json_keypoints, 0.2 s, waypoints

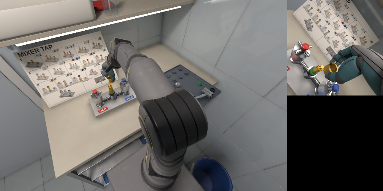R 469 -15 177, 0 0 -100, 99 15 0, 22, tips 13 22 104, 20 56 105, 5 56 106. Base. Head -34 50. Camera 3 115 592, 53 -36 -76, -56 -83 0
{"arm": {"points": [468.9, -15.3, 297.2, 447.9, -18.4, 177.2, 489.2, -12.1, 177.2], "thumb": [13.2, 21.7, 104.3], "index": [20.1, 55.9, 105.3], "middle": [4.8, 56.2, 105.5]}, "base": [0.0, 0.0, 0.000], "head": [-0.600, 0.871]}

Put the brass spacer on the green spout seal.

{"arm": {"points": [480.8, -4.4, 285.0, 467.7, -5.8, 164.9, 494.4, -1.5, 165.0], "thumb": [13.8, 32.1, 101.5], "index": [19.1, 52.3, 104.1], "middle": [4.7, 50.5, 103.5]}, "base": [0.0, 0.1, 0.000], "head": [-0.602, 0.872]}
